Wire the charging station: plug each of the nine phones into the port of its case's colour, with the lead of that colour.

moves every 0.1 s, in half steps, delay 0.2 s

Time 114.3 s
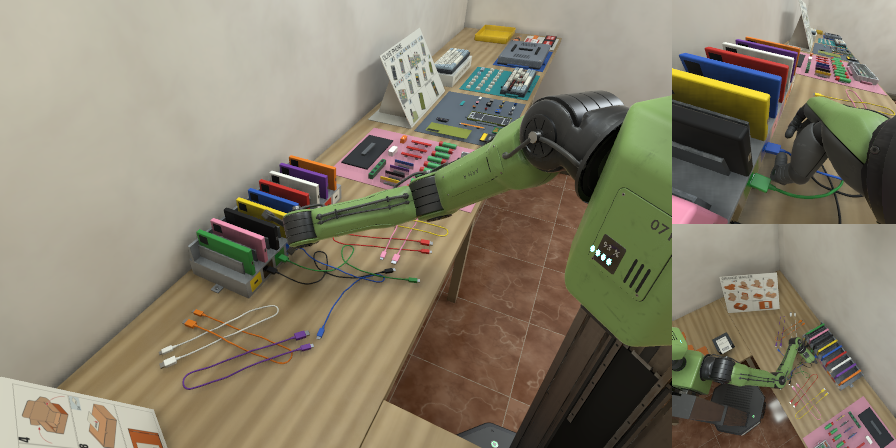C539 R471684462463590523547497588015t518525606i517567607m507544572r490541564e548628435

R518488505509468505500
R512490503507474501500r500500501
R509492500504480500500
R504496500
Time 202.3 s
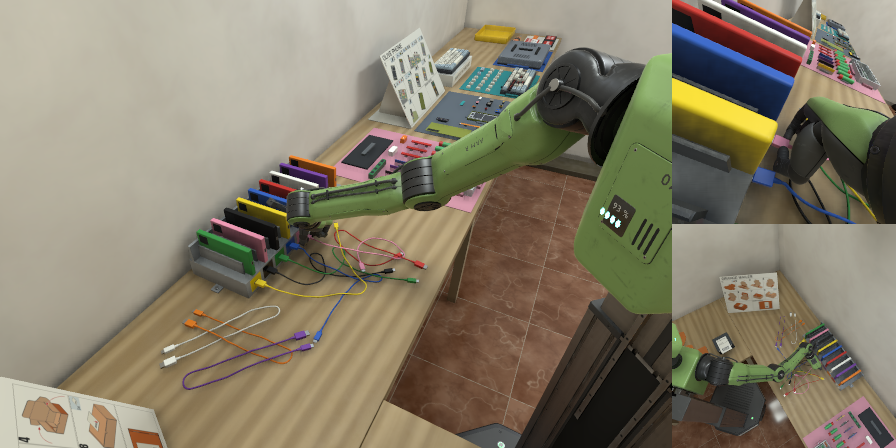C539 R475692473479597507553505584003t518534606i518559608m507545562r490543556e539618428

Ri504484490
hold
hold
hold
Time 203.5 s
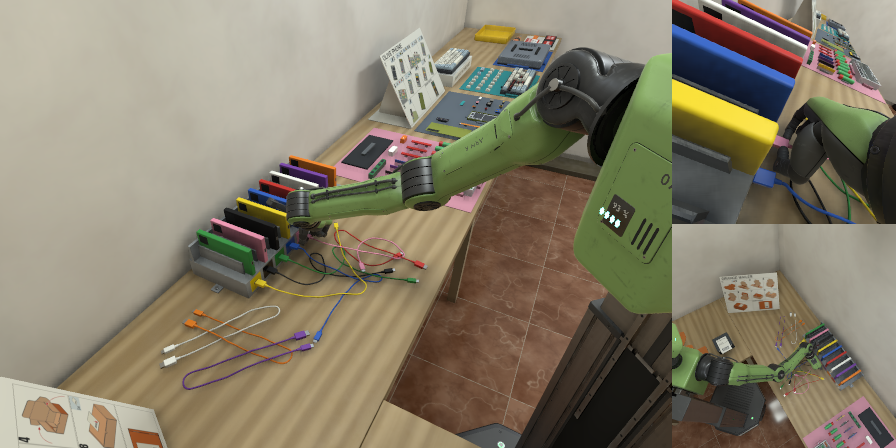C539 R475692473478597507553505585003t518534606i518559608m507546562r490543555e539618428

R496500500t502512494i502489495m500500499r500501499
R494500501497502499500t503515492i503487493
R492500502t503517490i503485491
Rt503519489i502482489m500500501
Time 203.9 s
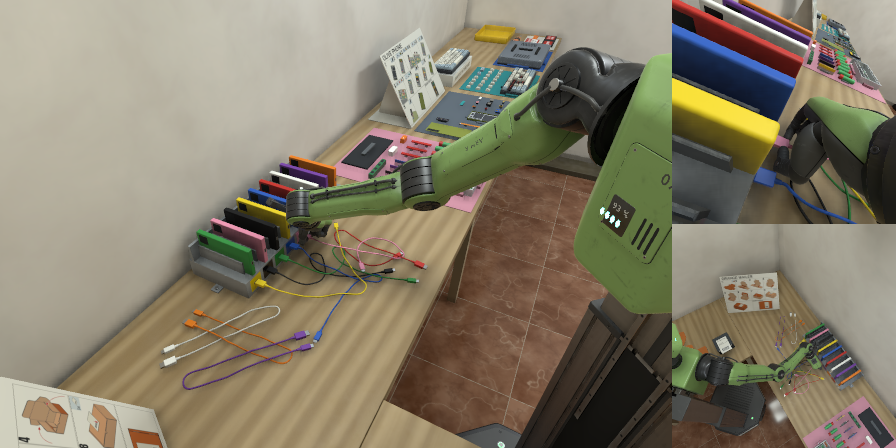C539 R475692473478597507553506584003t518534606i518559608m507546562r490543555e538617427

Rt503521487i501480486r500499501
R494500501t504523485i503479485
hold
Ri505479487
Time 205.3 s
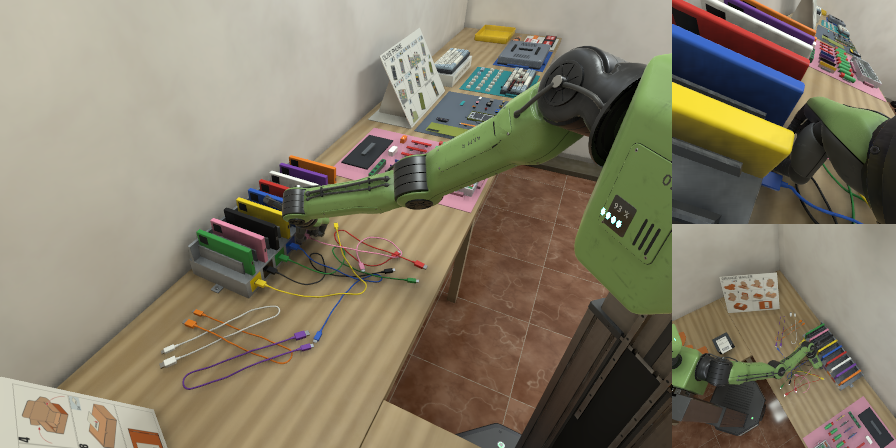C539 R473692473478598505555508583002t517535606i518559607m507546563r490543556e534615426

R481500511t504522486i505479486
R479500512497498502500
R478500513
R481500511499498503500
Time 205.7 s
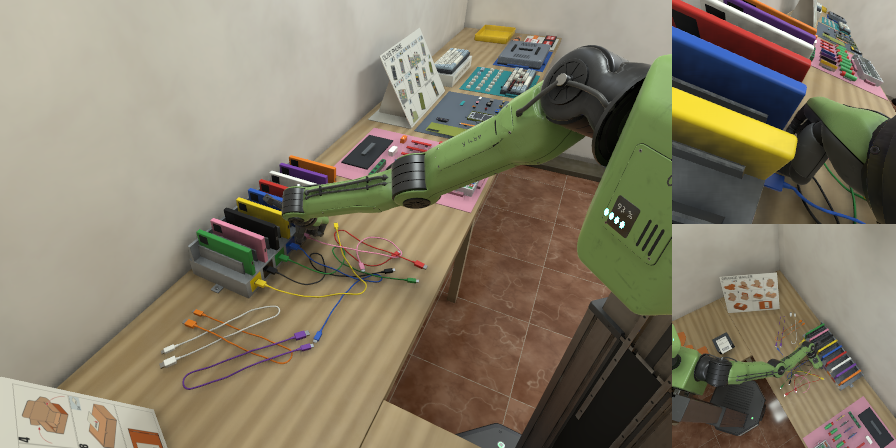C539 R472692474477597505555509583002t514535605i518559607m507546563r490543556e532614426

hold
hold
R493500504500498500500t506517491i503484491
R499500498502500499500t502506498i501494498
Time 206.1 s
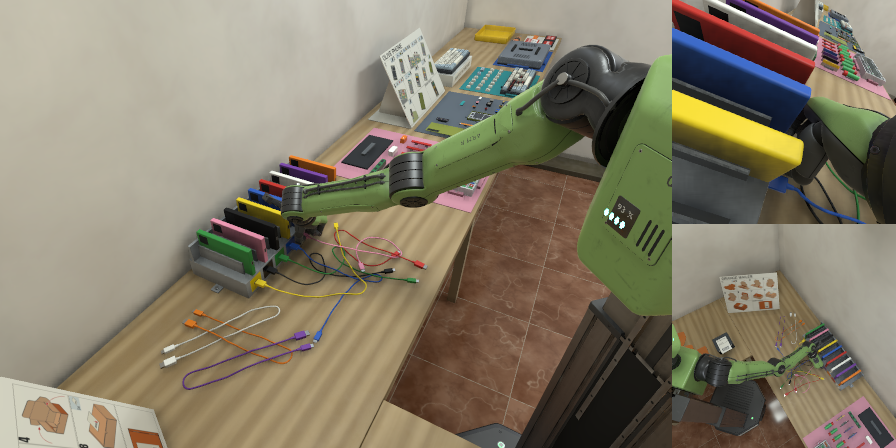C539 R472692474476597504555510583002t512535605i518559606m507546563r490543556e532614426

R501500497t500499500i499500500
R500498500501500497500t499498500i499501500
R503496498t500496501i500502499
R504494495502500499500t500495500i500503499
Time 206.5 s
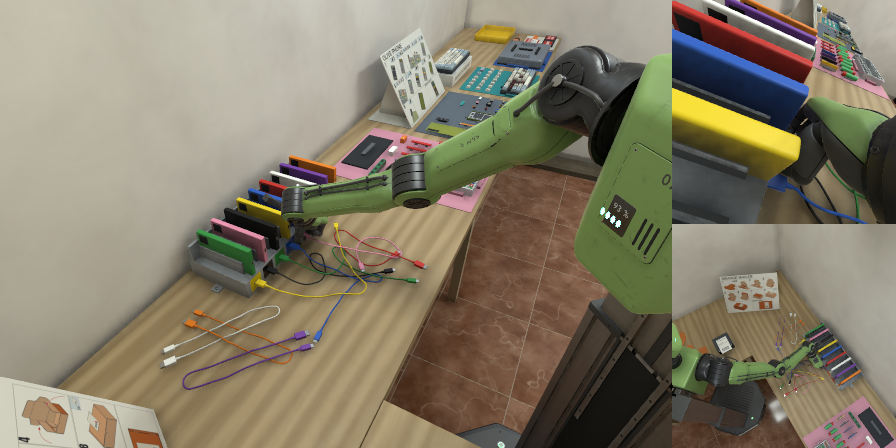C539 R472692474477597506555509583004t512534605i518561607m507546563r490543556e534615426

R509488492503500498500t502494500i499505499m500499505r500498504
R516478488507500496500t504493501i499504501m500498507r500497506
R522460478509490492500t505496501m500498507r500498508
R524448467511478491500t503499501m500500506
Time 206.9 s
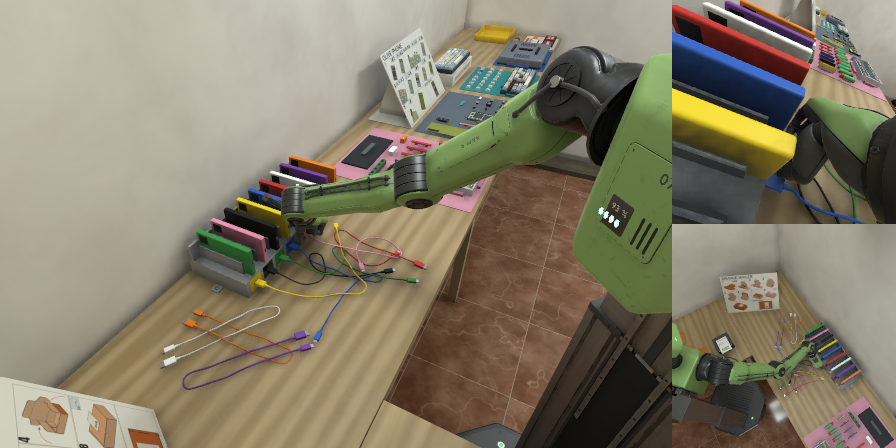C539 R474689473478597508555505583012t514528606i518566607m507544567r490541559e537617428

R520448460510462494500t501501500m500500504r500500504
R514458461511450498500m500500503
R509468476510444505500
R504478488511444510500
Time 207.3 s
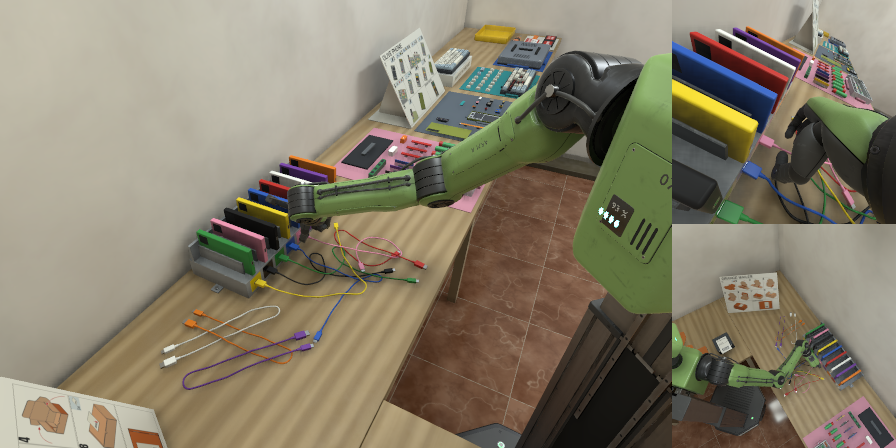C539 R477680467480597511538498592013t517527606i517567608m507544573r490540565e552620435

R503484489509444511500
R501484483508444509500
R503484477507444508500
R503484477507442508500
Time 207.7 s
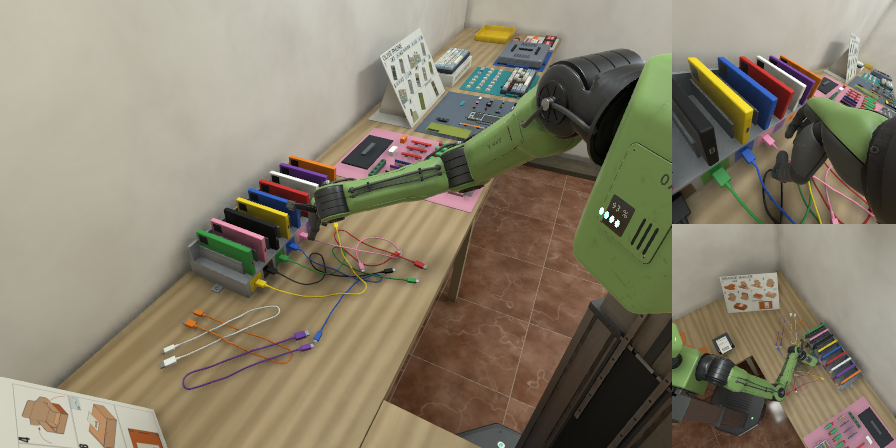C539 R478675463470595507494491599013t517527606i517567608m507543574r490540566e566615445

R502484480508442505500
R502482485508442502500
R503484482509444499500
R504484476507444496500
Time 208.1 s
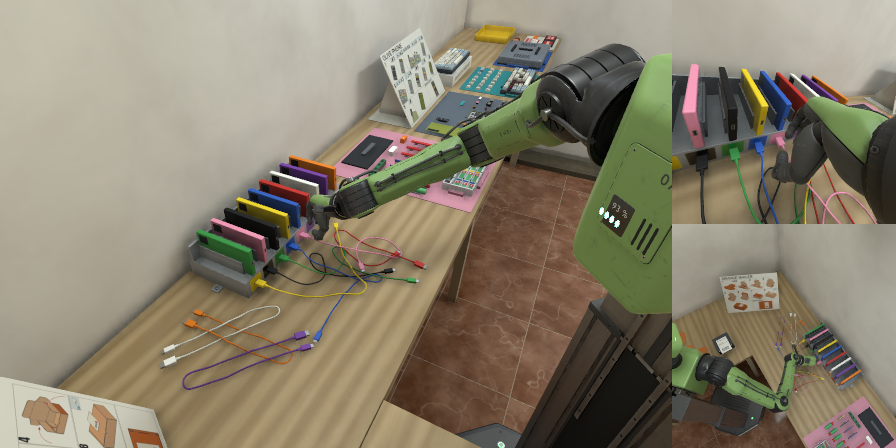C539 R479671459465594500460485590013t517527606i517567608m507543574r490540566e574603455

R505482474509444495500
R505478474511444491500
R507476473516446488500
R506476468520448486500
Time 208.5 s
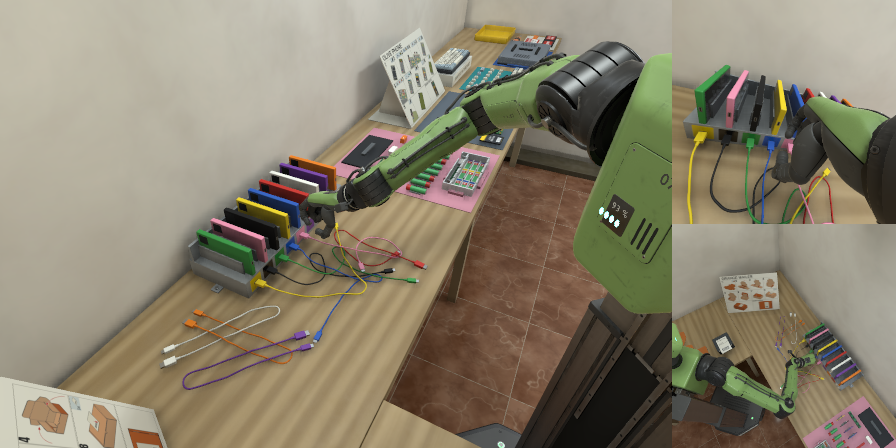C539 R479668454470595493427482566013t517527606i517567608m507543574r490540566e572588463

R503478463520450486500
R500482461516450488500
R490492468496454493500
R487500478474456499500
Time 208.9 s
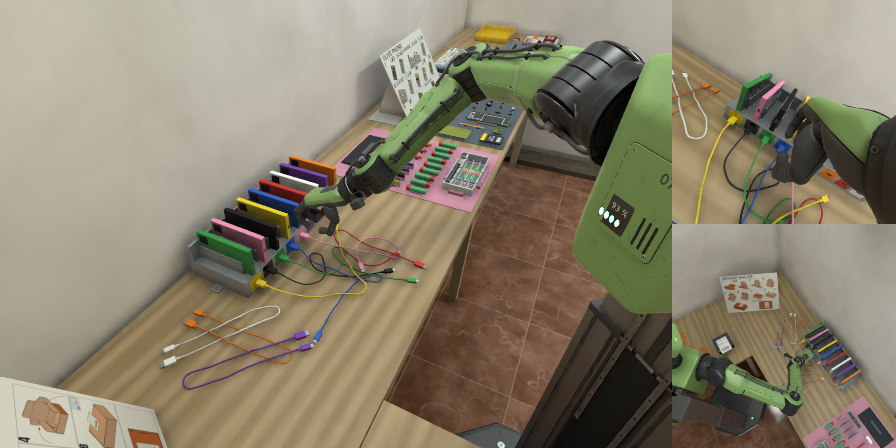C539 R481663447481598496407483532013t517527606i517567608m507543574r490540566e564573467

R490498487463458501500
R501488490462458502500
R513476490463456504500
R521466485467454504500
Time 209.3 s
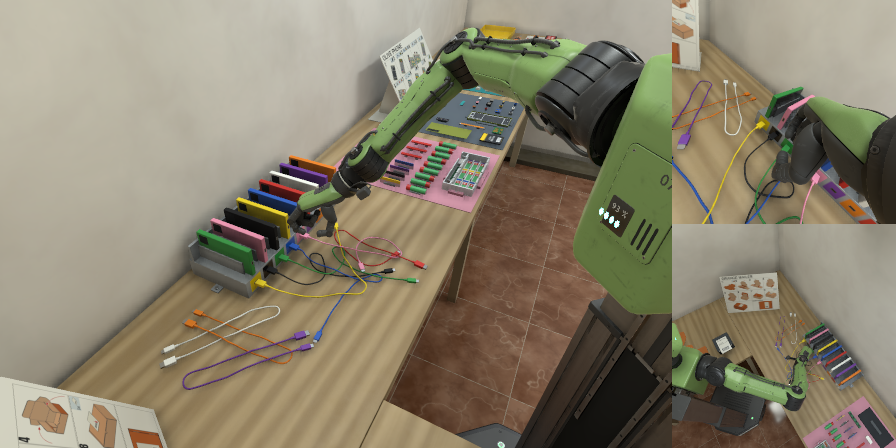C539 R479662442486596475401487503013t517527606i517567608m507543574r490540566e562571467

R521458473482450501500
R517454462498444501500
R511454456508442502500
R508458455511444503500
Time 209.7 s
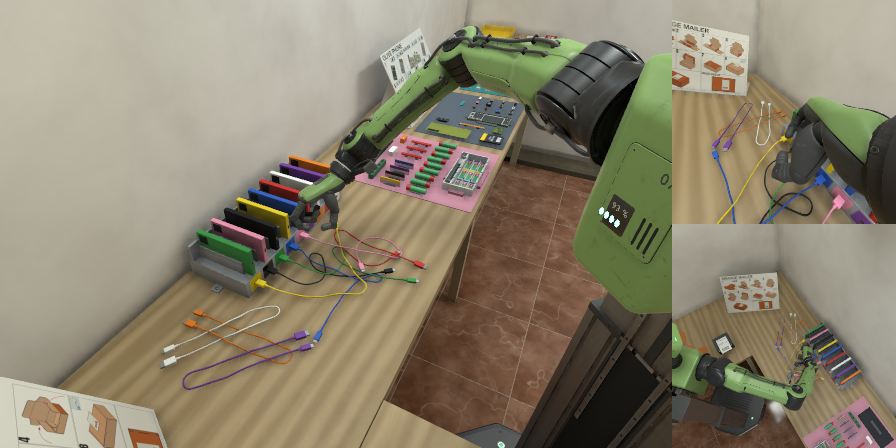C539 R483655438497590456405484472013t517527606i517567608m507543574r490540566e558566467

R508460455512444500500
R510460454512442500500
R510460454511442498500
R508462455510444497500
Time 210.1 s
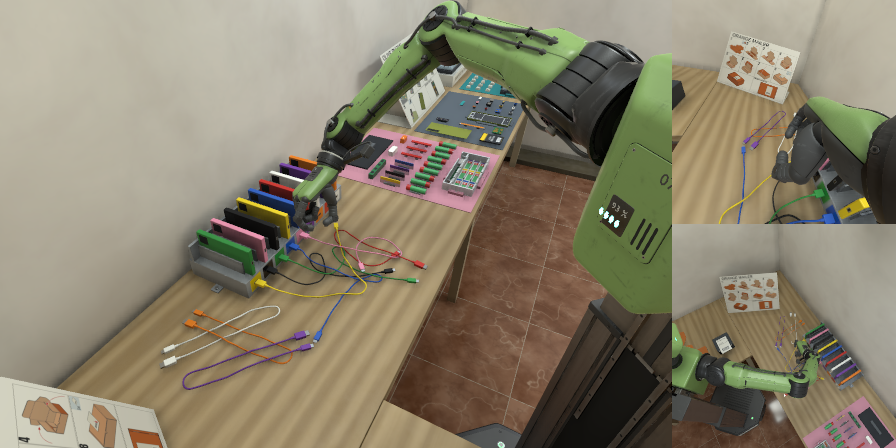C539 R485647429512593466425487436013t517527606i517567608m507543574r490540566e544553463

R507462458510444497500
R508464460509444495500
R509468464508448493500
R506472468506456491500
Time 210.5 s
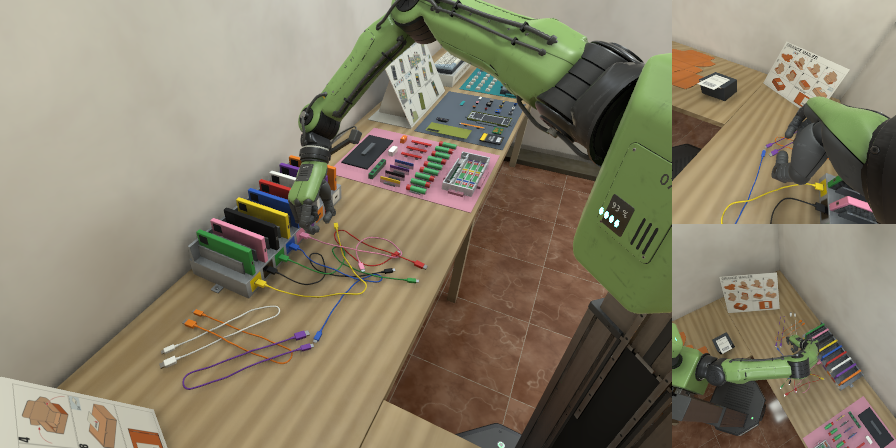C539 R488639421525595480456493410013t517527606i517567608m507543574r490540566e530542453

R504478476506466491500
R503484482505474492500
R504492491502486496500
hold
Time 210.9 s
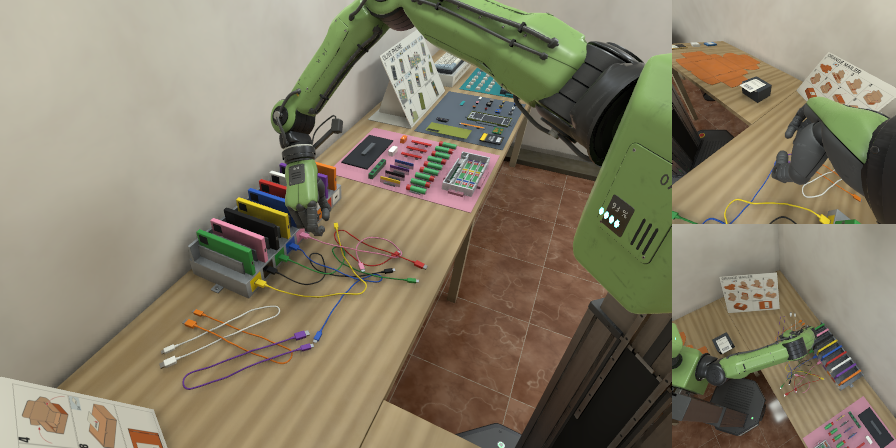C539 R489634415534594494485500401013t517527606i517567608m507543574r490540566e519536443

hold
R501500502500500500500
hold
B498500496
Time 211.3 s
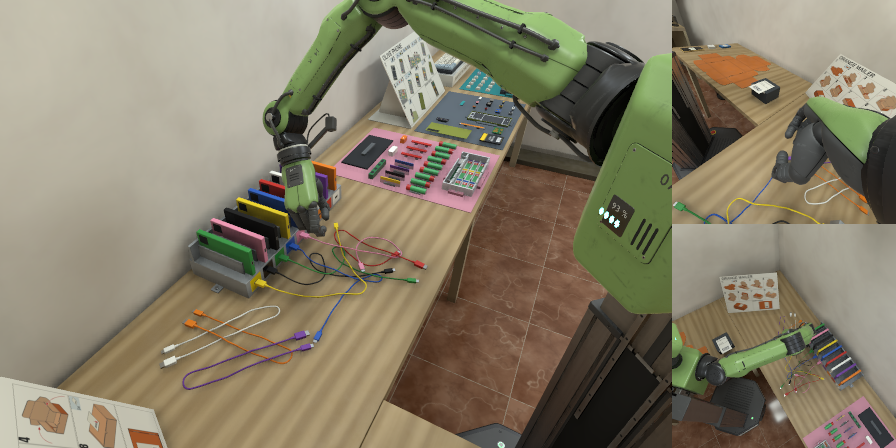C539 R489633415536593496489500401013t517527606i517567608m507543574r490540566e519536442

B493500483
B486500465
B479501448
R508498504 B474501437
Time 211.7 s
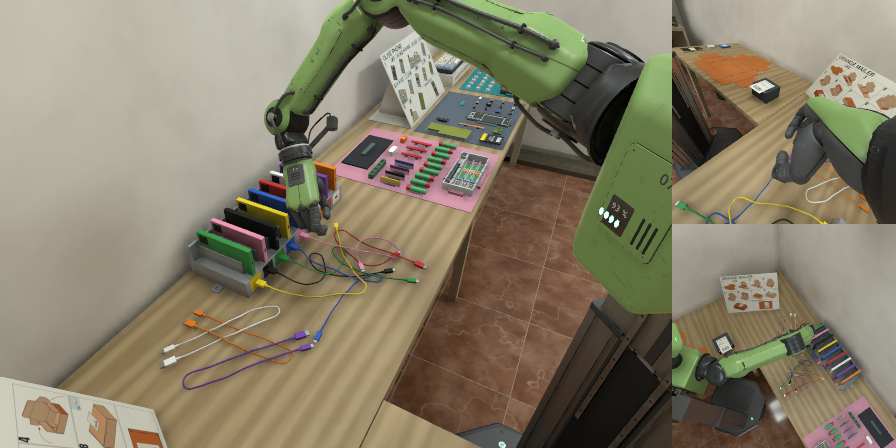C539 R492633418536593495486500401013t517527606i517567608m507543574r490540566e525535446

B471502431
R503498500 B472502431
B474502437
B479501450
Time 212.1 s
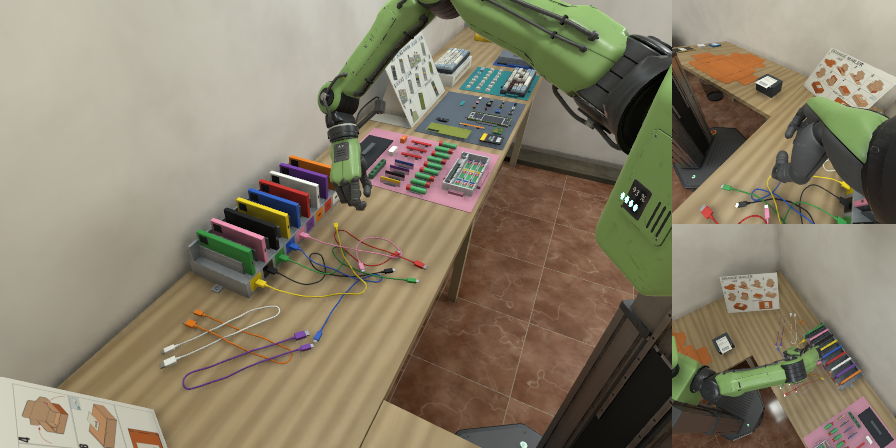C539 R522633442534593488466500406013t517527606i517567608m507543574r490540566e557536461

B485501466
R495500496 B493500483
hold
R493502497
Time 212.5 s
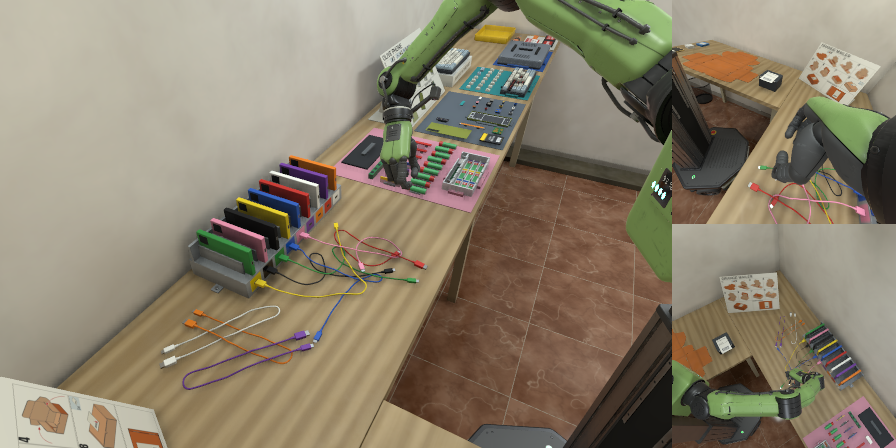C539 R540633452532593484456500410013t517527606i517567608m507543574r490540566e576536467

hold
hold
hold
hold
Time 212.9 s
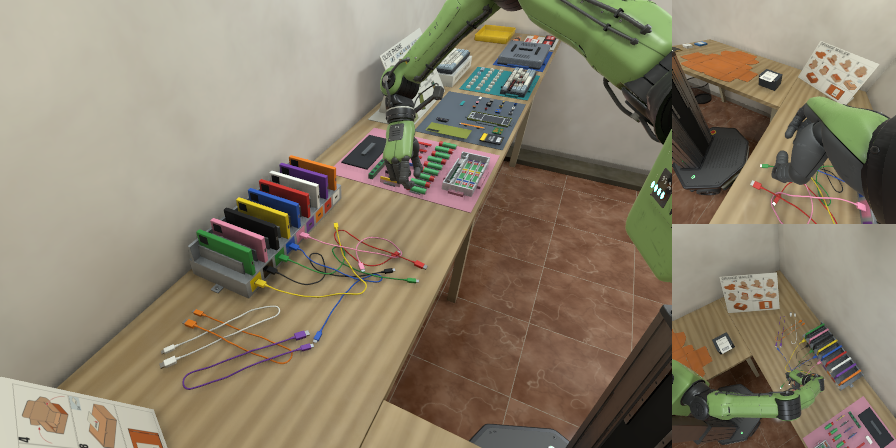C539 R538633451532593484456500410013t517527606i517567608m507543574r490540566e576536467

R498508499e500508500
R498518499e500518500
R500530500e500530500
R500538500e500538500
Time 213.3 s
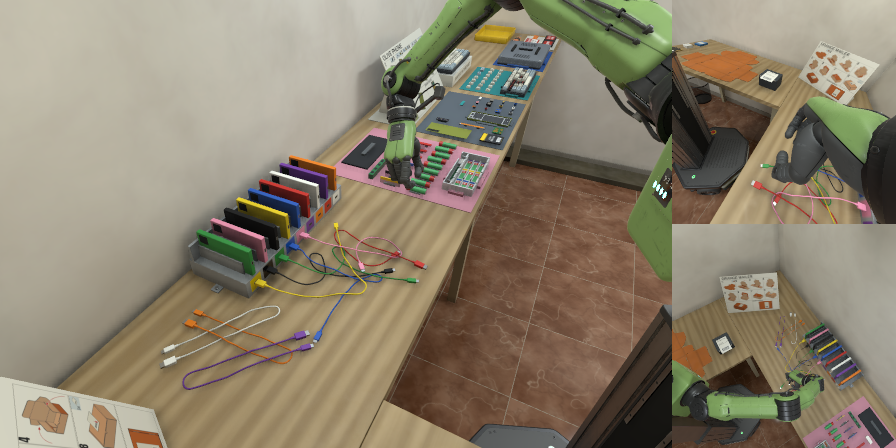C539 R539634451532593484456500410013t517527606i517567608m507543574r490540566e576537467

R500548500e500546500
R498556499e498548499
R498556499e498548499
R497552500e498548499
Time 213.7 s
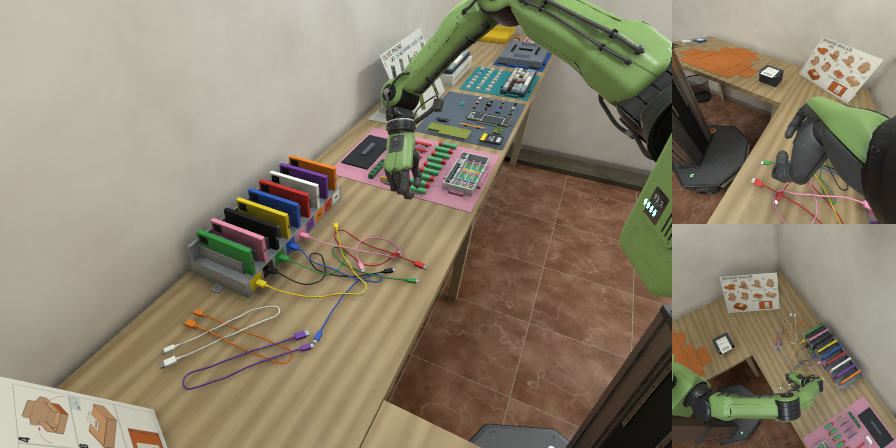C539 R539643451532593485456500410013t517527606i517567608m507543574r490540566e576546467

R497548500e500546500
R497550500e500546500
R498550499e500546500
R498548499e500546500
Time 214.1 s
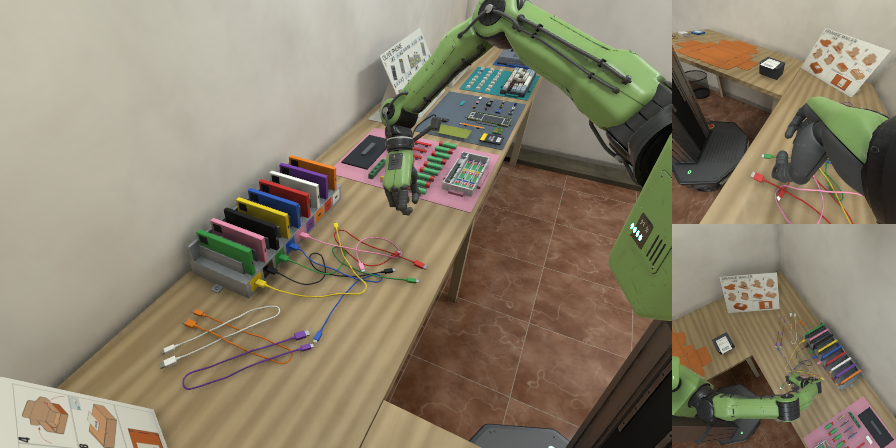C539 R539654451532594485456501410013t517527606i517567608m507543574r490540566e575556467

R497548500e500546500
R497548500e500546500
R497550500e500546500
R498548499e500546500
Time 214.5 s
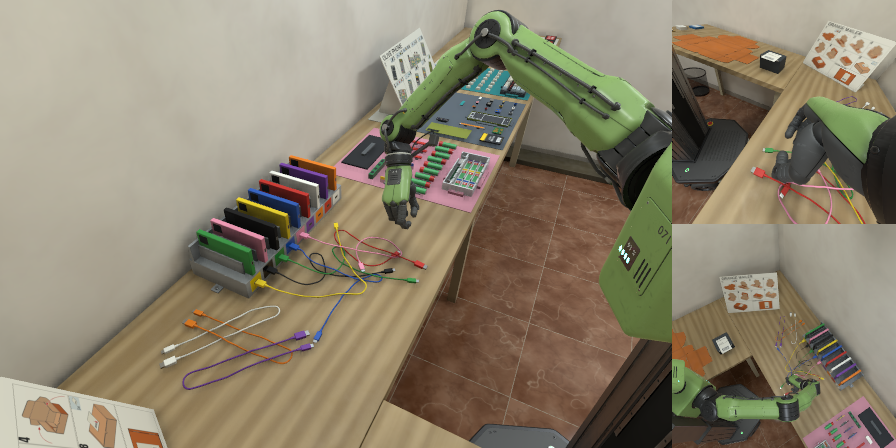C539 R539664451532594485456501410013t517527606i517567608m507543574r490540566e575566467

R498548499e500546500
R498548499e500546500
R497550500e500546500
R497548500e500546500
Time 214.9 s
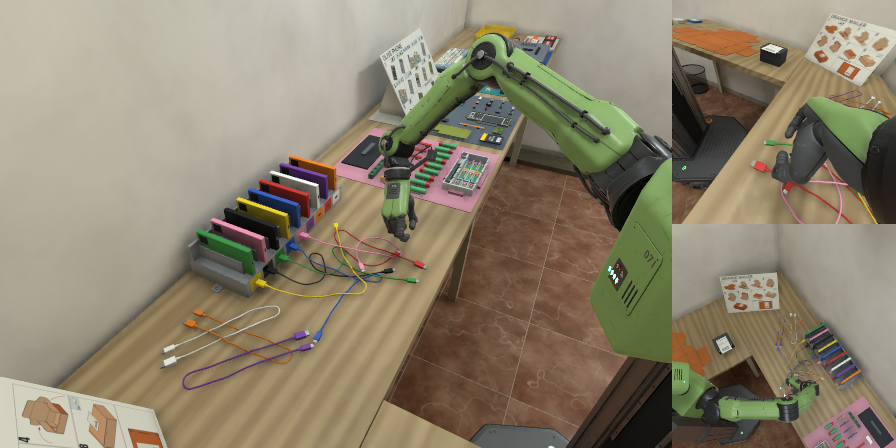C539 R539674451532594485456501410013t517527606i517567608m507543574r490540566e575576467

R497550500e500546500
R497546500e500546500
R498538499e502544501
R498526499e503534500
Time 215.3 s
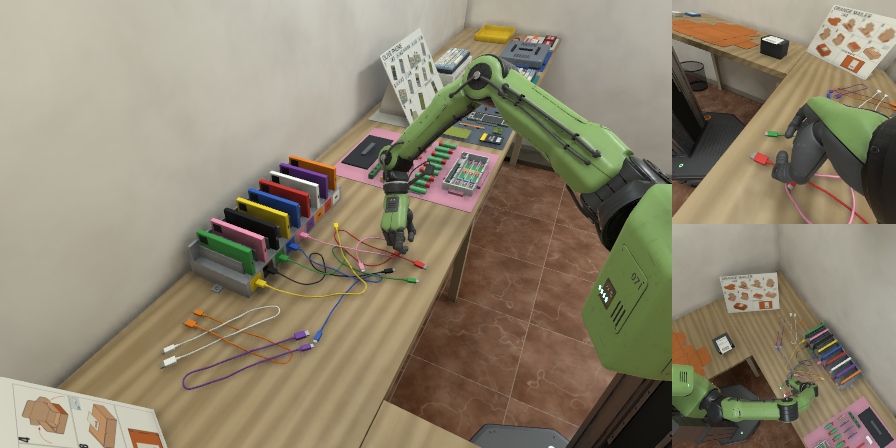C539 R539684451532594485456501410013t517527606i517567608m507543574r490540566e575586467

R500516500e502520501
hold
hold
hold
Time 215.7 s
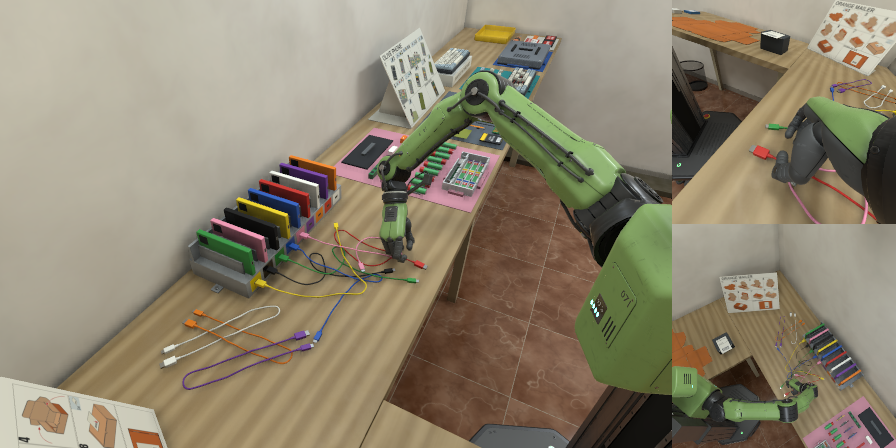C539 R539689451532593484456500410013t517527606i517567608m507543574r490540566e576591467

hold
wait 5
R511510499500502497500
R523520498497502495500
R529526496495502493500
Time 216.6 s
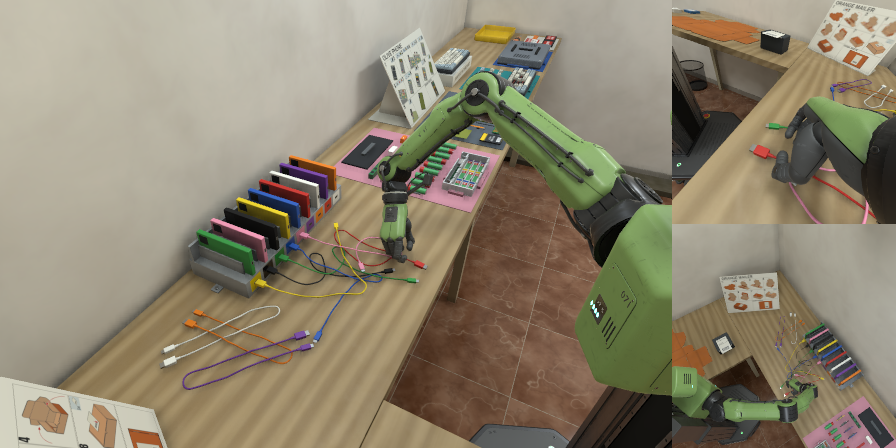C539 R540690451533593484455500411013t517527606i517567608m507543574r490540566e576591467

R529526496497504495500
R523524493
R518520494
R509514495
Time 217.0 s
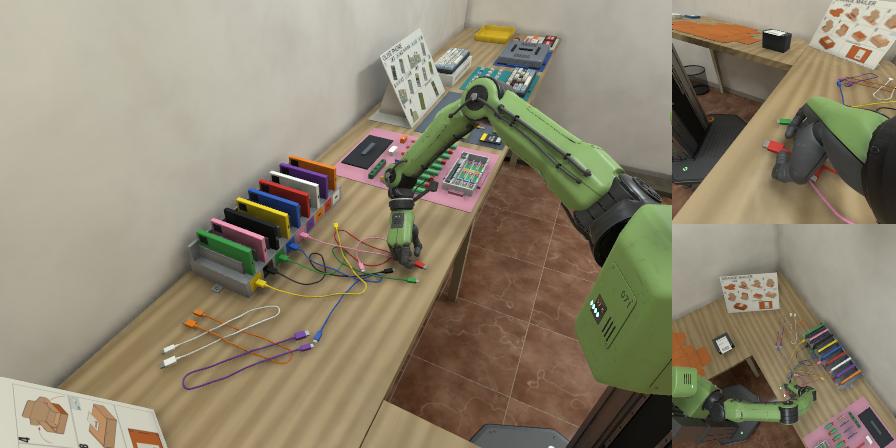C539 R545695450536591481453500411013t517527606i517567608m507543574r490540566e577595469

R503510500503500503500
R500510500502500504500
R500510500503500505500
hold
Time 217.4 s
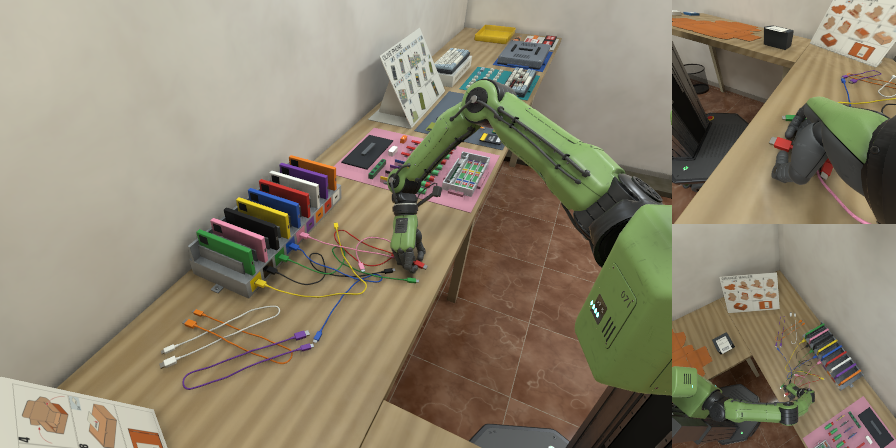C539 R546697450534592482453500411013t517527606i517566607m507543574r490540566e578596469

hold
Rt500504501i501497501
R501506498i500496501
hold
